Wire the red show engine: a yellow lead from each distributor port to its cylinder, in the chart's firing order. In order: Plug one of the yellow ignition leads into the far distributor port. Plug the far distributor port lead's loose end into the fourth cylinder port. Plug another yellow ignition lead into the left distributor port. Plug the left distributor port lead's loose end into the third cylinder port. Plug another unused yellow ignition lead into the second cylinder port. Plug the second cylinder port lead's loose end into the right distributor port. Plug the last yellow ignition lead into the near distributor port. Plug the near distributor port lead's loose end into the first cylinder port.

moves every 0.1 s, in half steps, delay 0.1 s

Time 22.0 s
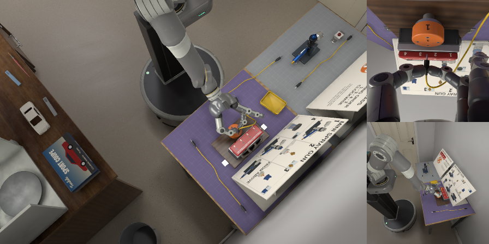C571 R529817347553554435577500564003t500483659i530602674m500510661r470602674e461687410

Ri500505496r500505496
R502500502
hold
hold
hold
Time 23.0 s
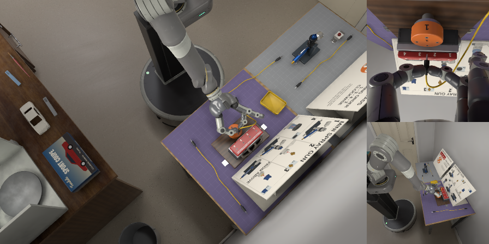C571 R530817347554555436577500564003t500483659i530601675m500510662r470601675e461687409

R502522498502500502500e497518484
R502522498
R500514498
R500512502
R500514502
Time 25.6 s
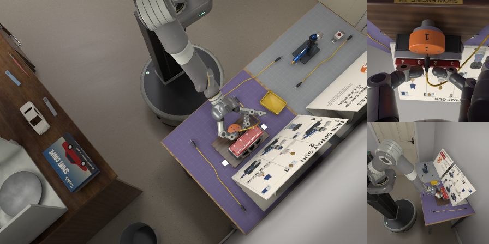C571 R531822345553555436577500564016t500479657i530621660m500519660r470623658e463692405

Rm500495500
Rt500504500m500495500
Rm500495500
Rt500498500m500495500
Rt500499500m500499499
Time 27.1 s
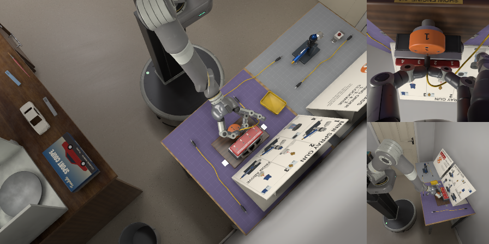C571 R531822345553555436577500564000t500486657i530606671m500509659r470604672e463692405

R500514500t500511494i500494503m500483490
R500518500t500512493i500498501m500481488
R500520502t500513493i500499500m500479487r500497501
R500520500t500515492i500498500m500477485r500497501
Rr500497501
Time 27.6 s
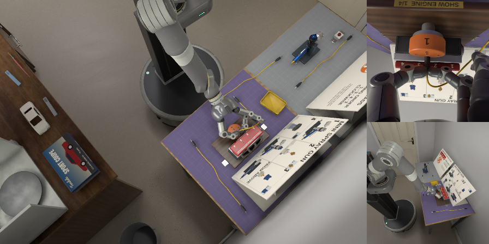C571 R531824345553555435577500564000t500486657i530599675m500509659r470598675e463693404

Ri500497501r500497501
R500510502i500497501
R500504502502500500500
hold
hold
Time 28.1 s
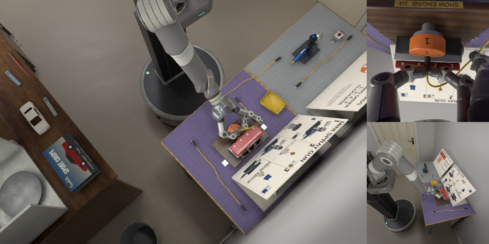C571 R531824345553555436577500564000t500486657i530595676m500509659r470594676e463693404

Rr500501500
Rt500508494i500508497m500485490r500508496
Rt500497499i500517491m500501498r500517491
R500504500t500489501i500522487m500513501r500522487
R500502500t500488502i500520486m500516502r500519487
Rt500489502i500514489m500514502r500513490
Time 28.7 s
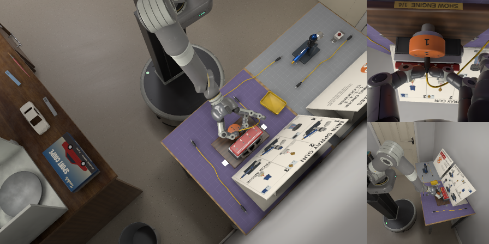C571 R531824345553555436577500564011t500480657i530613666m500515659r470614666e463693404

Rt500495501i500508493m500506501r500508493
Rt500499500m500501500
Rm500499500
Rr500503497
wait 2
R498498502
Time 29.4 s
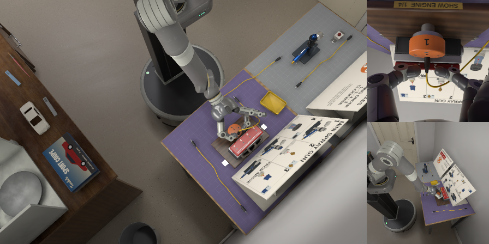C571 R531824345553555436577500564026t500474658i530624657m500524660r470622659e463693404

R490490512
R482478524502500502500
R473464533507500507500
R470456538514498512500
R475458533523496516500
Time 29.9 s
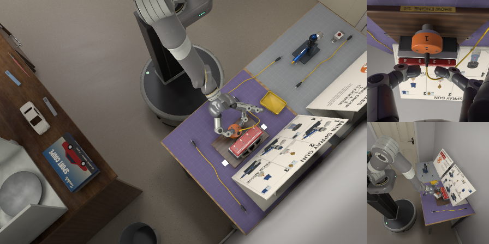C571 R527819350552558437577500564026t500474658i530624657m500524660r470622659e462686410

R481464528532496521500
R486470525535498524500
R493480530535498528500
R500490533537498528500
R506500533540498530500
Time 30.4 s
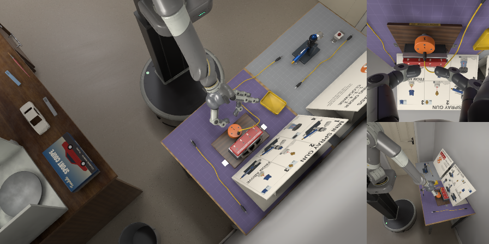C571 R522811359539582457575498566026t500474658i530624657m500524660r470622659e461671429

R509508531542496531500
R516514532542496531500e537522469
R519520529544496531500e549534457
R521524529544496533500e555550442
R521528529547496534500e560564435
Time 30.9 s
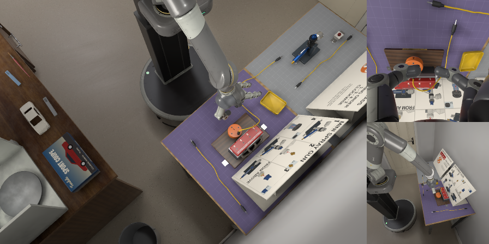C571 R524814369514599493574494567026t500474658i530624657m500524660r470622659e469674424

R521532529547498534500
R522536533547496534500
R523542537545496535500
R521548539544496533500
R520554545535498526500
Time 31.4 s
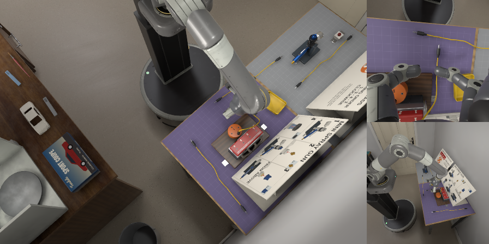C571 R529822378482592535575490566026t500474658i530624657m500524660r470622659e487695407

R515558548519498515500
R510552545507498507500
R506538533
R503524520
R501510508
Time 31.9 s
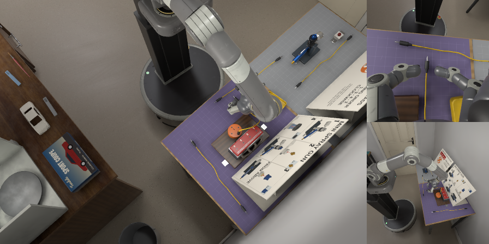C571 R532836390470582549575489565026t500474658i530624657m500524660r470622659e498712402

hold
hold
hold
hold
R500514500500502500500
R502526500500504498500
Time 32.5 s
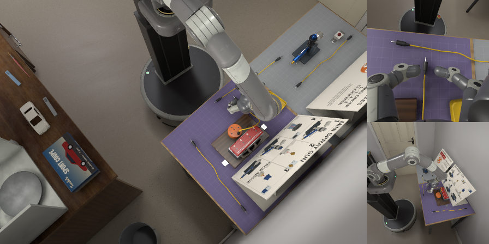C571 R533837391470582549575488565026t500474658i530624657m500524660r470622659e498712402

R500530500
R500524500
R500518502498500500500
R500512502
R500506500
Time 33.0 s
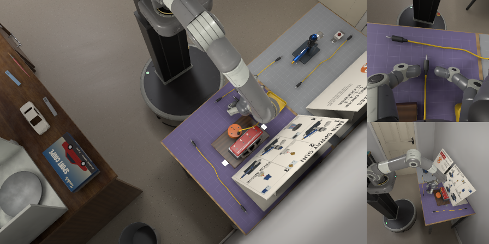C571 R533843391471582550576488564026t500474658i530624657m500524660r470622659e499716400

hold
hold
Rt500504500m500495500r500502498
hold
Rm500495500
Rt500503501m500495500r500503497
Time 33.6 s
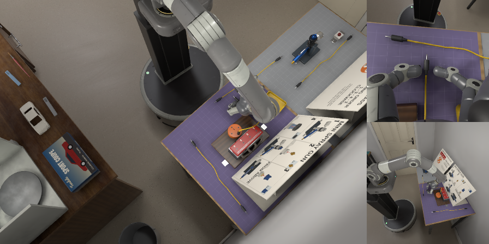C571 R533844391471582549576489564020t500477657i530624657m500520660r470622660e499716400

Rt500503501m500495500
Rt500503500m500495500
Rt500504500m500495500
Rt500504500m500495500
Rt500504500m500495500
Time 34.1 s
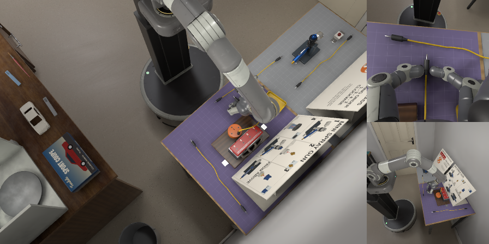C571 R533844391471582549576489564009t500481658i530624657m500513660r470621660e499716400

Rt500504500m500495500
Rt500502499i500500501m500496498
Rt500502498i500497503m500494496r500502498
Rt500504497i500495505m500492495r500500499
R500496500t500505497i500493506m500491495r500499500
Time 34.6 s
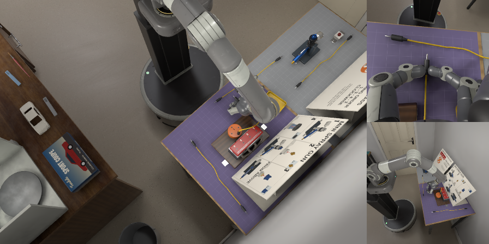C571 R533844391471582549576489564004t500483658i530624657m500510661r470620661e499716400

R498490500r500499500
R498482500
R500474500t500507497i500497502m500490494r500502498
R502468500i500494504m500489494r500501499
R500474500t500508496i500492506m500488493r500499500
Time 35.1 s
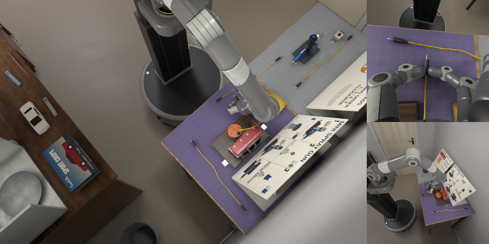C571 R533841391471582549576488564004t500483658i530617664m500510661r470613667e498714401

R498488502i500492505m500487493r500499501
R500496500i500492505m500487492r500499500
Ri500493504r500501500
Ri500492504
R500498498i500493504r500494503
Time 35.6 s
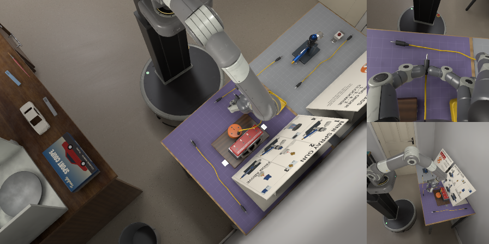C571 R533837391471582549576489564004t500483658i530605671m500510661r470608670e497711402

R501482492i500494503
R499462484496502501500i500495502r500494503
R500444478483506505500r500494503
R499434474465510510500i500498501r500494503
R501430473451514513500t500509495m500486491r500494503
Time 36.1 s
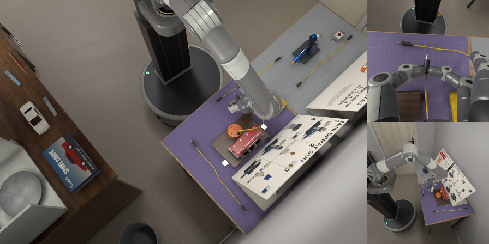C571 R533829388471585545578493563004t500483658i530595676m500510661r470601673e497705405

R501432471441516512500t500510494m500483489r500496502
R501440469439514511500t500512493m500481488
R502448467440512506500t500513492m500479486
R504460463441510502500t500514492m500478485
R505468459441510500500t500515491i500501499m500477484r500501499
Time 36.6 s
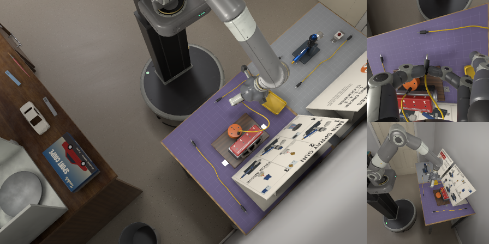C571 R533812378467594500585530544004t500483658i530595676m500510661r470595676e499683426

R504476455445508498500i500502499
R506484452446508495500m500476483
R505492450448508491500t500516490m500475482
R507498450449508487500
R505502448453508484500t500517489i500499500m500474481r500499500
